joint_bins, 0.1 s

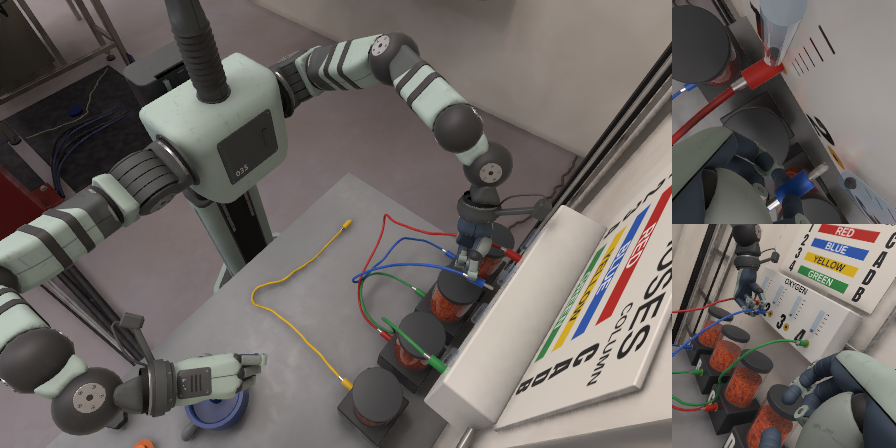R joints 149 77 49 97 45 -46 -75, 469 -301 284, -2 52 -85, 76 56 33, 13, tips 14 21 90, 14 58 91, 5 37 62, -8 34 55. L joints 123 7 57 51 54 -45 79, 656 27 267, 38 -81 -45, 4 -47 88, 2, tips 14 -28 89, 15 -48 91, 6 -38 53, -8 -35 47. Torso joints 729. Base. Camera 675 -316 861, -38 40 -83, 75 66 -3

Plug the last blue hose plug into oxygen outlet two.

128 128 128 128 128 128 128 44 128 128 128 128 128 128 128 128 128 128 128 128 127 126 126 125 127 126 127 0 128 128 128 128 128 128 128 128 128 128 128 128 128 128 128 128
